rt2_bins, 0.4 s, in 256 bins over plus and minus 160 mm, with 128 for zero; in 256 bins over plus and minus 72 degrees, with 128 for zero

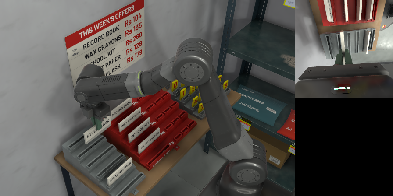R 571 200 207, 1 0 -100, -100 2 -1, 7. Base. Camera -133 760 1129, 48 -58 -67, -77 -64 0

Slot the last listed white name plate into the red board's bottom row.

0 74 80 127 128 128 128 255 128 128 128
